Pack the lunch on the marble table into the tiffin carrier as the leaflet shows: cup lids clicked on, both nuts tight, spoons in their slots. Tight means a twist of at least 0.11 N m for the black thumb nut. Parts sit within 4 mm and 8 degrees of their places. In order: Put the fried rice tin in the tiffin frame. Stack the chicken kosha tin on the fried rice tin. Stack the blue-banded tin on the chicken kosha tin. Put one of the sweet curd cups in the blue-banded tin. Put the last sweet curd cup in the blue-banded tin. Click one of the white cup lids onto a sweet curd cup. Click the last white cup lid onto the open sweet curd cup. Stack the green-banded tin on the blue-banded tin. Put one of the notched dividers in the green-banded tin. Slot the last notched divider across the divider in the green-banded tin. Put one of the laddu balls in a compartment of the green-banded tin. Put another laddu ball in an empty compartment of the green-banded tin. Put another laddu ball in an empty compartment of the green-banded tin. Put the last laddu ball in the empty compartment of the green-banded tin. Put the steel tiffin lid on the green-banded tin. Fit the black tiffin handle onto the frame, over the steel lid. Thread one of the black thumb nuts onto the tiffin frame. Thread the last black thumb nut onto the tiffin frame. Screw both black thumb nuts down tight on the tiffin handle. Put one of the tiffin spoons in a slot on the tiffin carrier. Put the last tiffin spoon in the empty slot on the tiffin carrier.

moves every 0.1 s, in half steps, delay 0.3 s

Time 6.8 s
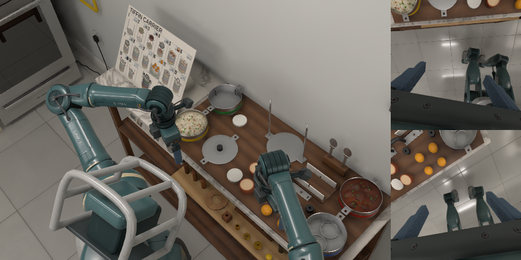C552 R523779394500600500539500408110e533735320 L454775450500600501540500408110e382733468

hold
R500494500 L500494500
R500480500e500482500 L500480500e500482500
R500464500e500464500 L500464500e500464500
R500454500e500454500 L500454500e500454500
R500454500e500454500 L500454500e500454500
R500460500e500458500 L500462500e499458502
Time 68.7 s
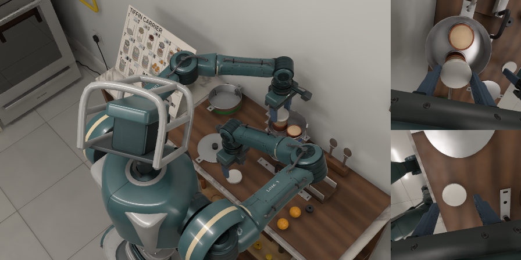C552 R501832461500600499575500566066e548750410 L544800495502600500426501433055e468742499

R497542497 L499536502
R498538499 L502530501
R498534499 L500518500
R500528500500500500460
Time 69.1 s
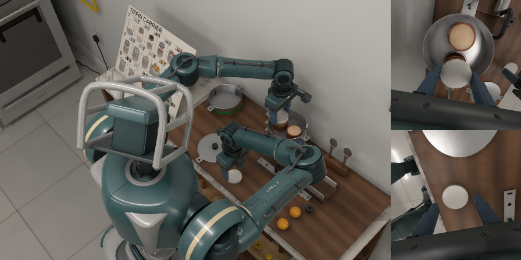C552 R500836461500600499576500565066e547752410 L543804495501600499427500432055e468743499

R500516500500500500460
R500506500500500500460 L500500500
R500500500500500500460
R500500500500500500490
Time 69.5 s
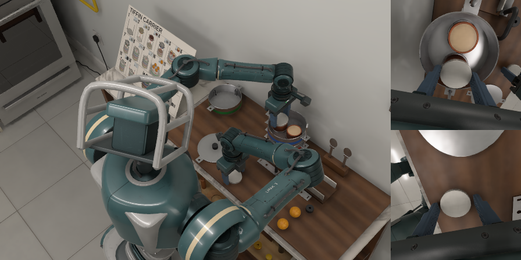C552 R500843461500600499576501565060e546756411 L543808495501600499427500432055e468746499

R500500500500500500490
R500500500500500500490
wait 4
L500506500
L502510501
L502514501
L500516500
L498518499
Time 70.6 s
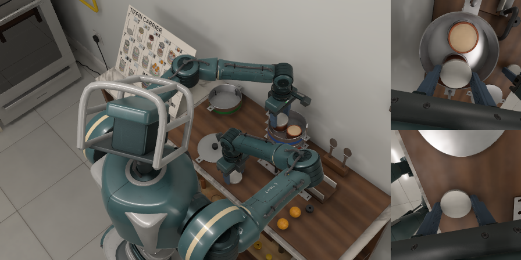C552 R500843461500600499576500565055e546757411 L543808495501600499427500432055e468746500

L500520500
L499522502
L499528502
hold
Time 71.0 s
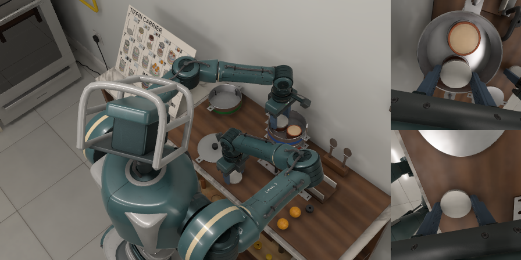C552 R500843461500600499576500565055e546757411 L544810495502600499427501432055e469747499

hold
L497524500
hold
L497522500
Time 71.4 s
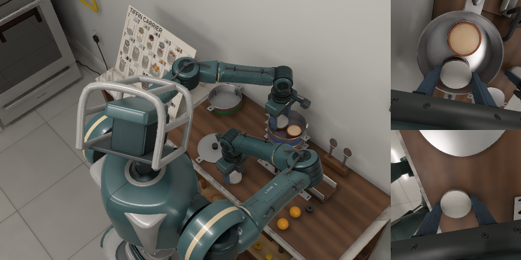C552 R500843461500600499576500565055e546757411 L544811495502600499427501432055e469748499

L497512500
L497502500500500503510
L497500500500500503507
hold
L500498500
hold
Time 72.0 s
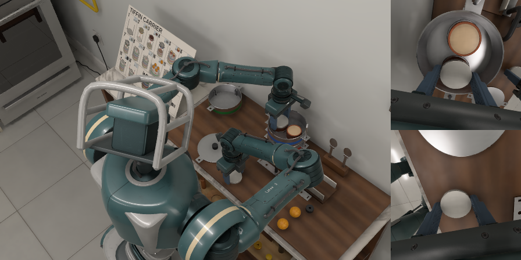C552 R500843461500600499576500565055e546757411 L544811495501600500427501432061e468748499

hold
R500498500
R500476500
R500448500e507466495 L500496500
R498416499e509444492 L500474500e498480499
R503392500e509432486 L497450503500496500500
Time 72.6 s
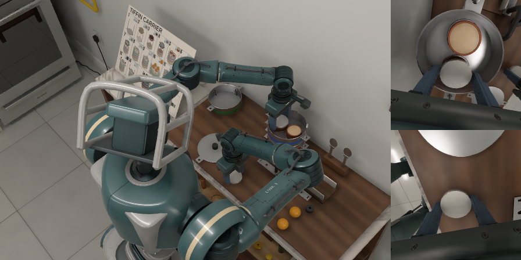C552 R500843461500600499576500565055e546757411 L543811496501600499427500432062e469748499

R515382504 L476440522500480500500
R532388511 L450450547500458500500
R563410527 L427468572500438500500
R590438539500498500500 L413488578500426500460e413480560
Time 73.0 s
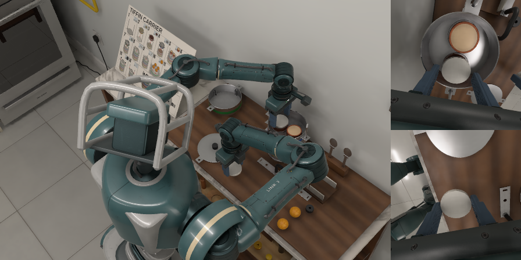C552 R500827461500600500576500565055e548746409 L543805496501600499428501431062e468744499

R608460546 L406498583499422502460e410484555
R613472548 L405500585499420502464e409490546
R613478548 L409504583499420502500e411498537
R615478550501498498500 L413510578500422500500e419502531
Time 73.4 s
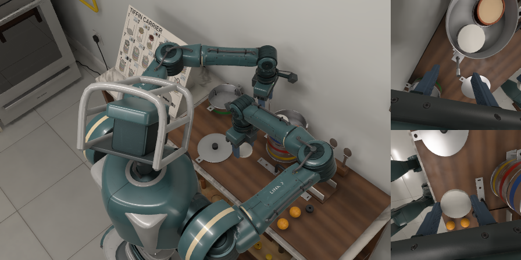C552 R512808466500600499576501565055e551738403 L530798508502600500461500408056e454739510

R613478548 L427526564500434500500e437508522
R606484545 L443548549499450502500e456518515
R577502533 L467570530499474502500e477528509
R546520520500498497500 L481582516e495534506
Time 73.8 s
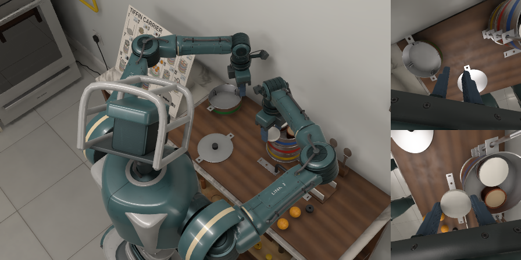C552 R536802476499600499575501566055e551738403 L511799526502600499517499401020e436738519

R521520510 L493578505
L496562502
L498534499
hold
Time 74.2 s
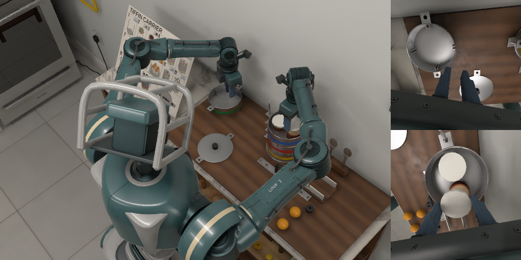C552 R553802482500600499575501567055e548741408 L503812533501600499539498408020e430743521

L501500498
hold
R500502500 L502504501500498500500
R499514502 L506518505500496500500
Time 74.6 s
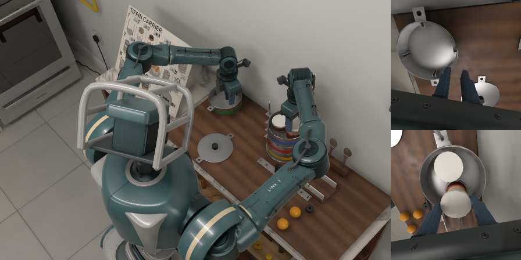C552 R554803483500600499574500567055e548742408 L502821533501600499539499408020e430747522

R500526503502500501500 L511536509501494498500
R500534503 L512544507501494498500
R502530501 L509542505
R500518500 L505536504
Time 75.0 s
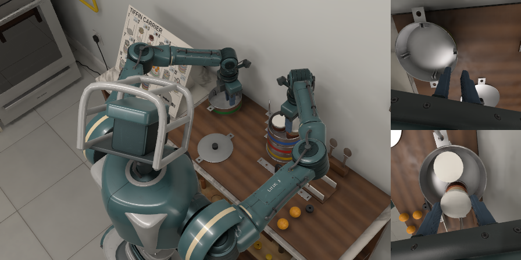C552 R554804483500600499574500567055e548742408 L503823534501600499541499409020e431748521

R499506502 L502530501500500500480
L500518500
hold
hold
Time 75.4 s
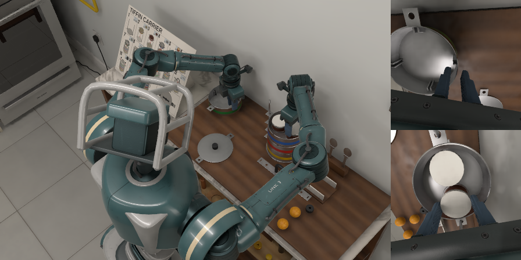C552 R554809483500600500574500567055e548746409 L505832535502600500543499410020e434753521

hold
hold
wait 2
R501504498 L500500500
R501510498
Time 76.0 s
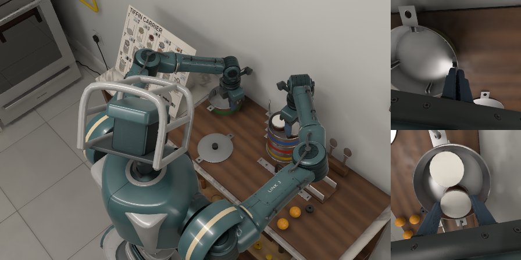C552 R554809483500600500574500567055e548746409 L505833535502600500543499410003e434754520

R501516498
R500516500
R500518500
R500520500
R501524498
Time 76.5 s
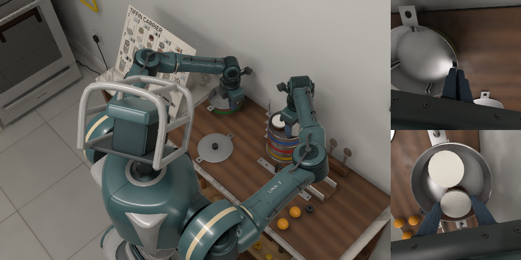C552 R554811483500600500574500567055e548747409 L504833535502600500543499410003e434754520

R501528498
R501528498
hold
R501526498
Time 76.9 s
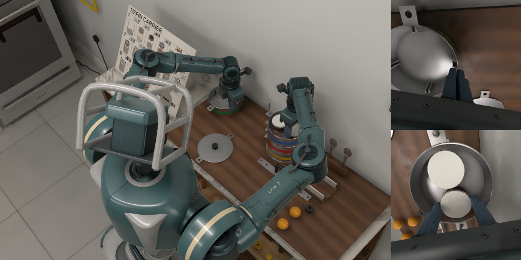C552 R554812483500600500574500567055e548748409 L504833535502600500543499410003e434754520

hold
R501524498 L502498501
R501512498 L502482501
R501500498497500500510 L502462501e492474504
R501498498497500500507 L502436501e490462502
L500414503e486454501
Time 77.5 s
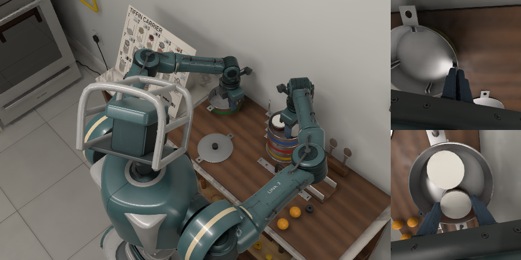C552 R554813483500600500574500567055e548748409 L504832535502600499543499410003e434754520

L502398501e484454500
L500396500e488452498
L500398500
R500496500 L500398500
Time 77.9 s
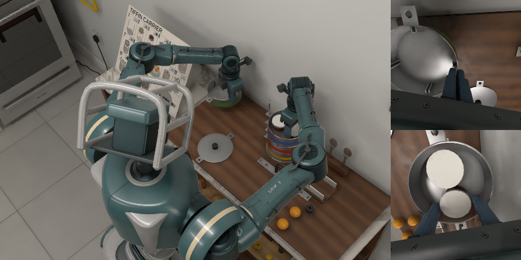C552 R554812483500600499574501567062e548748409 L504818535502600499543499410003e432747521

R498476499e500480497 L500398503500498500500
R496450492 L502396501
R489426470 L501396496e505454488
R479420441 L500400484502502501500e503454487
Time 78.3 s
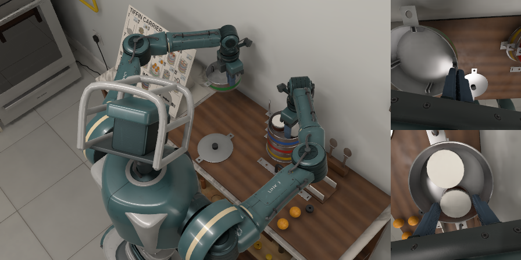C552 R554812483500600499574501567062e548748409 L504796535502600499543498410003e430738520

R470438412 L501406467502506501500e502456486
R465468389500502500460 L503418447500512500500e500462487
R471490379 L502438426500526500500e496468489
R488498380497502500500 L502458410502536501500
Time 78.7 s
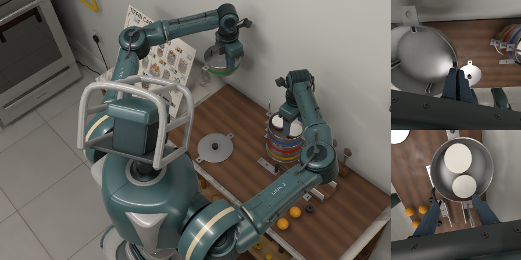C552 R551797475500600500574500567062e552738402 L504775533502600499543498410003e430729518

R535502406496502502500 L504480402503538500500
R578510432 L507492399500538500500
R587534458e513520453 L516498401500538500500
R567558476497502500500e508524478 L529500404500538500500
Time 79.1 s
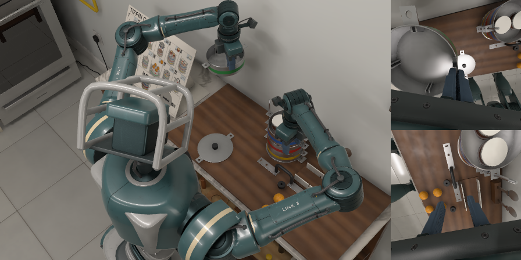C552 R547794451501600500575500566038e561733380 L505763517502600500524499403003e430723516

R537576490e507532495 L545500410500540500500e555488475
R514586496e506538502 L559500421500540500500e568490469
R504590498e503540505 L574498434500538500500e580494460
R500588500e502538507 L585502446500538500500e586502454
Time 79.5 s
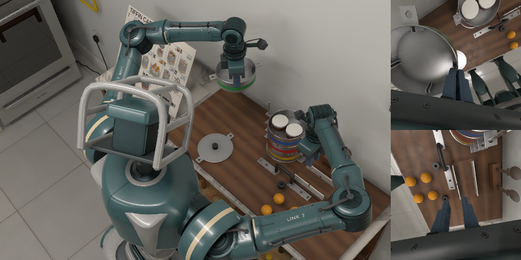C552 R562802443500600498576502565022e564737370 L509763496502600500496500400003e434721514

R500576500e502534507 L590510455501538498500e584510450
R500558500e500526506 L589524463501538498500e579520449
R500532500 L575544469501530498500e567528457
R500512500 L558562478501518498500e550534472
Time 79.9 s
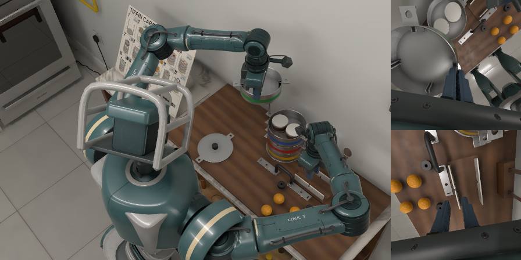C552 R563821443500600498576502565022e564746371 L524763482502600499468499405003e451719506

L537574487500508497500e530538489
L521578494e516538500
L508566499501500498500
L502546501
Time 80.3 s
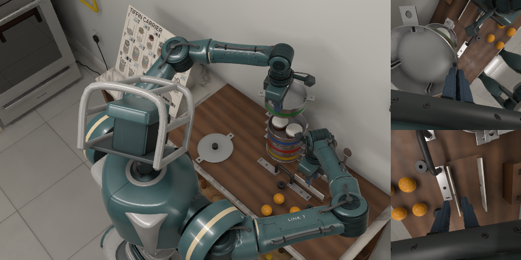C552 R563827443500600498576501565022e564749372 L539773476502600499451500413003e465725496

L499524502
L499508502500500500500
hold
hold
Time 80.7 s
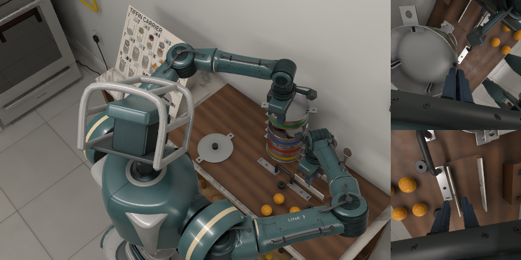C552 R563827443500600498576501565022e564749372 L541786476503600499450500413003e468732497

R497518500503500500500 L493500505501514498500
R496536502 L487502510501528498500
R494544500503500500500 L481502516501540498500
R496540502 L480502520503548500500
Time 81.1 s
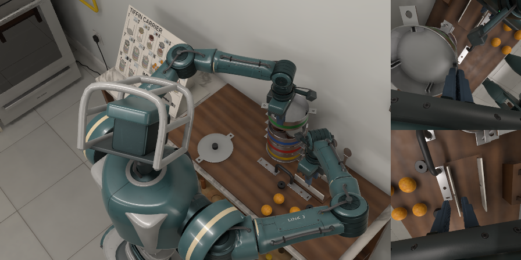C552 R563827443500600498576501565022e564749372 L541786476502600499449500414003e468732497

R497534500 L479504522503552500500e478500520
R500530500500500500478 L482506521503550500500e479502519
R500518500 L487508518501540498500e484504516
L493512512501526498500
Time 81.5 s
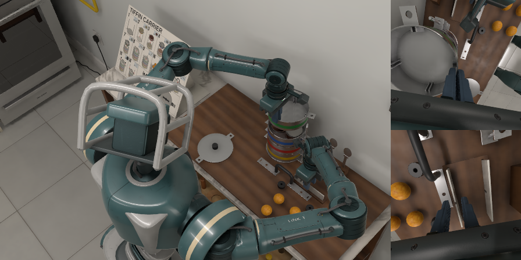C552 R562836443500600500576500565022e564753372 L537787479503600499426502433003e464733501

L496508505
hold
hold
hold
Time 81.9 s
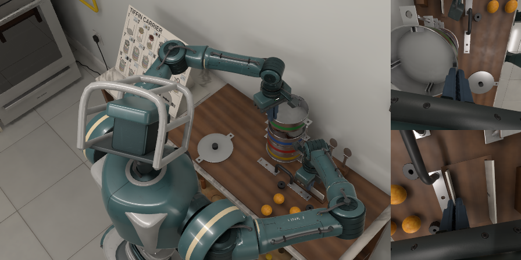C552 R562839443500600500576500565003e564755373 L534789483504600500411503454003e461734504

L500500500500502500500
hold
hold
hold
L500500500
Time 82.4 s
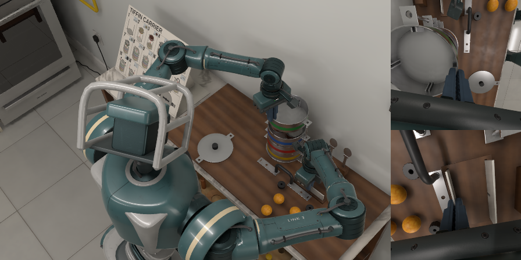C552 R562839443500600500576500565002e564755373 L534789483504600500411503455003e461735504

L500504500
L500508500
L500510500
L500508500
L500504500501500498500
hold
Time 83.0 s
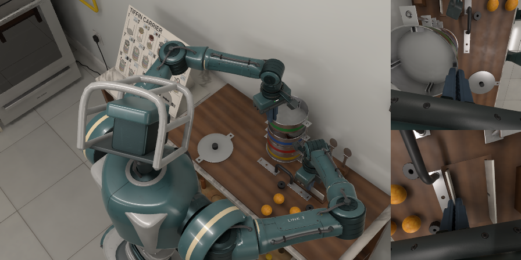C552 R562839443500600500576500565002e564755373 L534790483504600499411503455003e461735504

hold
hold
L502514501
L502530501
L500536500
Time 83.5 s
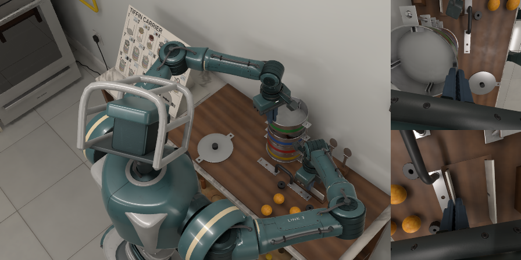C552 R562839443500600500576500565002e564755373 L534791483504600500411503455003e461736505

R500496500 L498526499
R500478500 L500512500
R500454500 L500504500500498500514
R500424500
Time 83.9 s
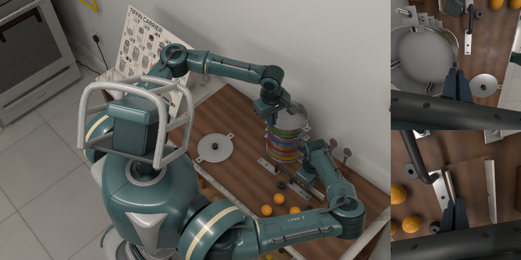C552 R562839443500600500576500565002e564755373 L534797483504600500411503455003e461738505

R500400500e502450486
R498386499e499442489
R498382499e497444485 L500500500
R498384499e495448490
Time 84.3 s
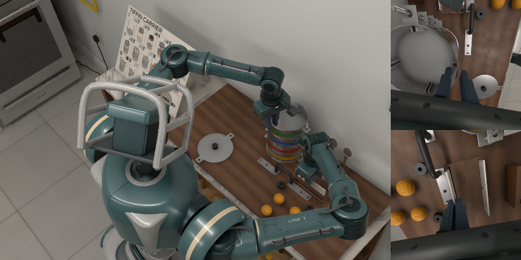C552 R562827443500600500576500565002e565751371 L535798483504600500411503454017e461739505

R497384500e492448494 L500496500
R490386502 L496476502e494482500
R478392508 L489454507500496500500e486470504
R446418520 L467442517500478500500e467468517
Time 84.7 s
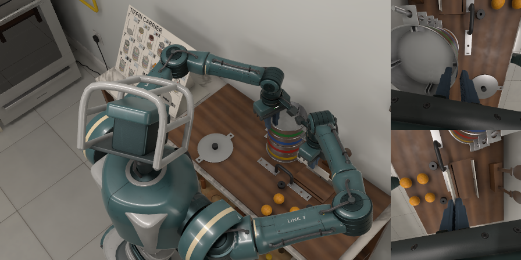C552 R562802443500600500576500565002e564740368 L535798483504600500411503454017e461739505

R418450535500498500500 L441446529497454500500e442468532
R411478556 L417460543497436500500e420472542
R424492577500498500500 L401476550499426502522e405478545
R463500597 L397486551499424502500e397486541
